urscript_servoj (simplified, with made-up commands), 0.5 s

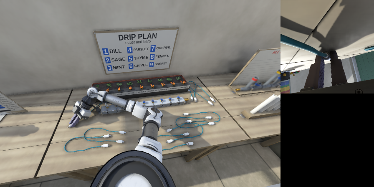R joints 30 59 -82 100 -71 74 -62, 598 335 15, -48 67 -57, -81 -58 0, 12. Torso joints 583. Base. Head -9 46. Camera 249 -13 575, 68 -11 -72, -15 -99 0
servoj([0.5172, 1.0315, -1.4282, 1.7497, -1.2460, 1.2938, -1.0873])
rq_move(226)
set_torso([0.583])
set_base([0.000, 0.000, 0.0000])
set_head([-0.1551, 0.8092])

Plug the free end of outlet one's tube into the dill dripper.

servoj([0.4284, 1.3188, -1.3389, 1.7315, -1.2001, 1.4933, -1.0214])
rq_move(254)
set_base([0.000, 0.000, -0.0002])
